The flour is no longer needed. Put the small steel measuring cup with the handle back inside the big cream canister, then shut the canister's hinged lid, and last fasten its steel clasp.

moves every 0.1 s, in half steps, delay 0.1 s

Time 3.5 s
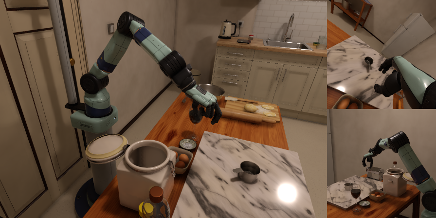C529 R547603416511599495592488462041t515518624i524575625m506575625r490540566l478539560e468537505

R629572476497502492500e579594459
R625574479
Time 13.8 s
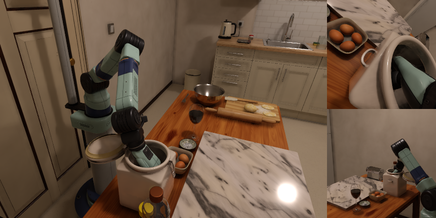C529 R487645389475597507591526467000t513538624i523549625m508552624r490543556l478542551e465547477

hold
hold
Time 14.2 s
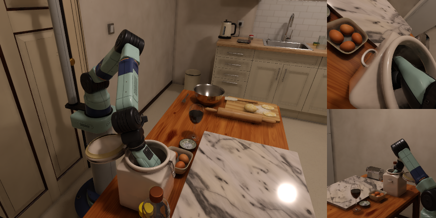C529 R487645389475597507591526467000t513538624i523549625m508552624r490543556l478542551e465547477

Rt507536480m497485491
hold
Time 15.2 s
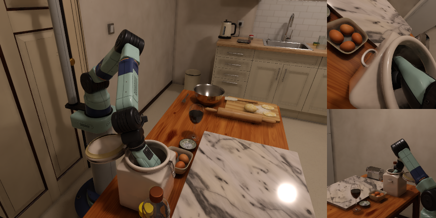C529 R487645389475597507591526467000t513539624i523549625m507552624r490543556l478542551e465547477

Rt508536480
hold
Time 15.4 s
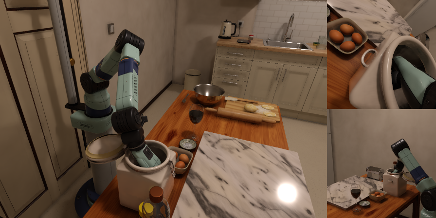C529 R487645389475597507591526467000t513539624i523549625m507552624r490543556l478542551e465547477

hold
hold
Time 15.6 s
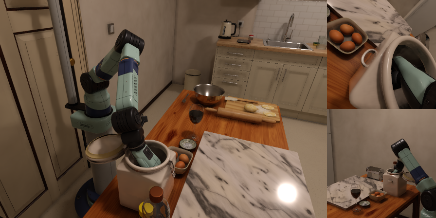C529 R487645389475597507591526467000t513538624i523549625m507552624r490543556l478542551e465547477

hold
hold
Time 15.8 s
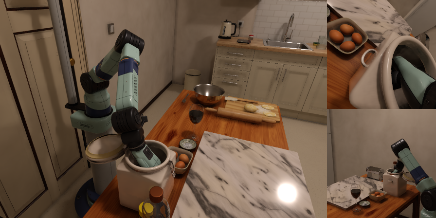C529 R487645389475597507591526467000t514538624i523549625m507552624r490543556l478542551e465547477

hold
hold
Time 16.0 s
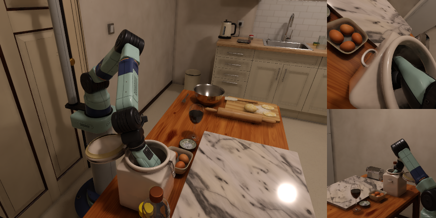C529 R487645389475597507591526467000t514538624i523549625m507552624r490543556l478542551e465547477

hold
hold
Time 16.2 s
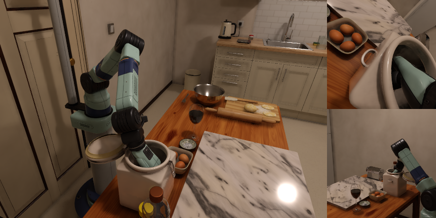C529 R487645389475597507591526467000t514538624i523549625m507552624r490543556l478542551e465547477

hold
R500502500t507529486i496485493m498487493
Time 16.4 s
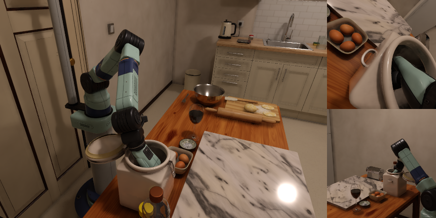C529 R487645389475597507591526467000t514538624i523549625m507552624r490543556l478542551e465547477

R500504500t503512496i499494498m499495498
R500502500t500499500i500501500m501501500
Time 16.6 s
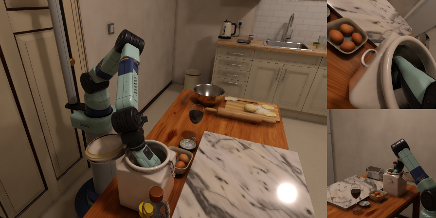C529 R487645389475597507591526467000t513538624i523549625m506553624r490543556l478542551e465547477

R500498500t500498500i500503500m503503500
R500494500t500496499i500506500m501505500
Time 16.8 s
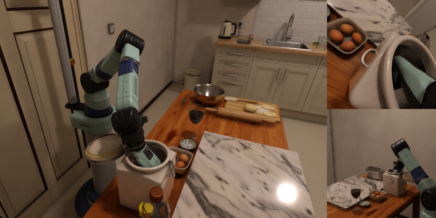C529 R487646389475597507591526467000t514536624i523550625m506553625r490543556l478542551e465547477

R500488500t500486499i501517500m501517500r500500503l500499501
R500480500t501474500i501530500m500525501r500498506l501498505
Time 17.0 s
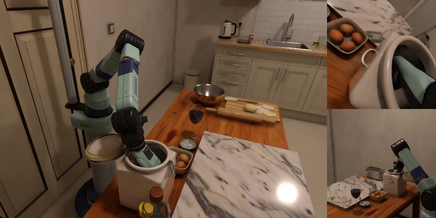C529 R487645390475597507591526467005t514534624i523553625m507556624r490543556l478542551e465547478

R500470500t501475501i500525501m499522501r500499504l500499504e502494511
R502456499t501485501i500519500m499516501r500498506l500499503
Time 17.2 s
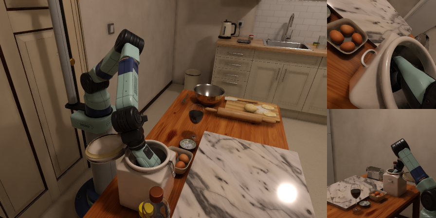C529 R487644390475597507591526467028t514524624i524566625m508568625r490542559l478541552e465547478

R502440496m499508500r500498504l501498503
R504422495l501498503
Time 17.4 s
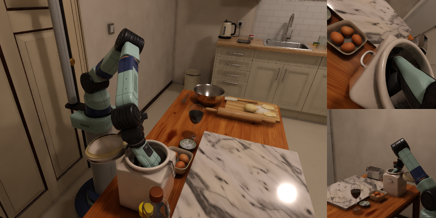C529 R487641389475597506591526467056t515509625i524581626m507580626r490542562l478540555e465546479

R503406493t500501500r500500502
R504396495
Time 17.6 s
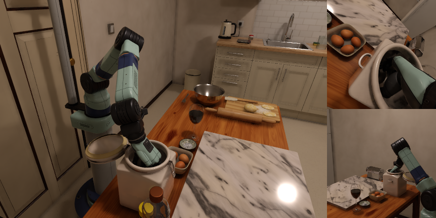C529 R487636389475597506591526467060t515509625i524584625m507584626r490540565l479538557e464545480

R502390496l500501501
R498392497e484476516
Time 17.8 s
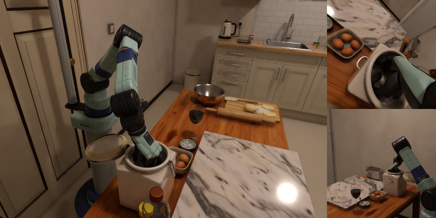C529 R487628389475597506591526467060t515509625i524585625m506585625r490540565l479538558e462542481

R491398497499498496500l500501501e480476513
R470414498496498486500l500500501
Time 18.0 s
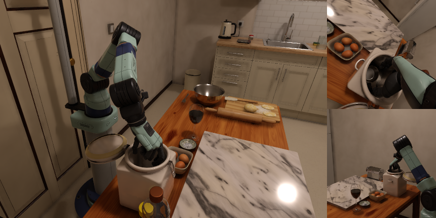C529 R487617388475597506591526467060t515509625i524585625m506585625r490540566l478539558e460539483

R446432498493496476500
R417454498491496465500
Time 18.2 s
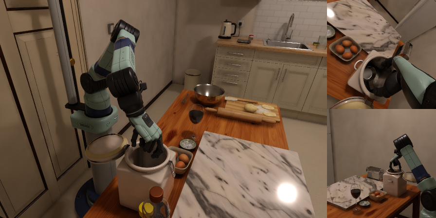C529 R485610388479598505592522467060t515509625i524585625m506585625r490540566l478539559e456536485

R400470497488494457500
R388482498486494454500
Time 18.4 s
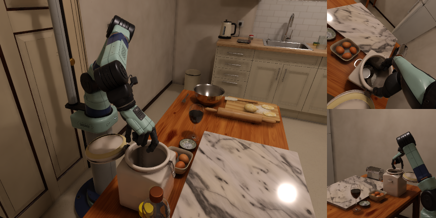C529 R479606388488599502594512468060t515509625i524585625m506585625r490540566l478539559e450531485

R385488498485494452500
R385496498485494452500e421476483
